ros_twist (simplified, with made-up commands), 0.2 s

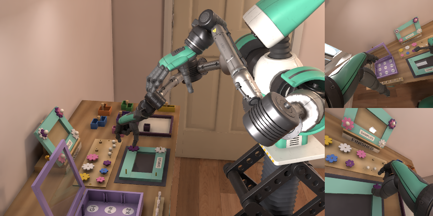R 525 -180 860, 3 0 -100, 83 -55 3, 31, tips 15 15 124, 15 78 126, 6 44 73, -10 40 63, -22 40 56. L 418 125 1188, 0 0 -100, -100 0 0, 96, tips 15 12 123, 21 -106 124, 4 -106 125, -13 -107 122, -28 -104 102. Camera 616 1190 1617, -15 -90 -41, -99 15 2

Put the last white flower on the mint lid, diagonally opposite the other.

right_twist: {linear: {x: 0.173, y: 0.114, z: 0.004}, angular: {x: 0.00, y: 0.01, z: 0.26}}
right_gripper: {position: 0.030}
right_thumb: {thumb_x: 0.000, thumb_y: 0.000, thumb_z: 0.000}
right_index: {index_x: 0.000, index_y: 0.000, index_z: 0.000}
right_middle: {middle_x: 0.000, middle_y: 0.000, middle_z: 0.000}
right_ring: {ring_x: 0.000, ring_y: -0.001, ring_z: 0.006}
right_little: {little_x: 0.004, little_y: -0.001, little_z: 0.005}
left_twist: {linear: {x: 0.000, y: 0.000, z: 0.000}, angular: {x: 0.00, y: 0.00, z: 0.00}}
left_gripper: {position: 0.096}
left_thumb: {thumb_x: 0.000, thumb_y: 0.000, thumb_z: 0.000}
left_index: {index_x: 0.000, index_y: 0.000, index_z: 0.000}
left_middle: {middle_x: 0.000, middle_y: 0.000, middle_z: 0.000}
left_ring: {ring_x: 0.000, ring_y: 0.000, ring_z: 0.000}
left_little: {little_x: 0.000, little_y: 0.000, little_z: 0.000}
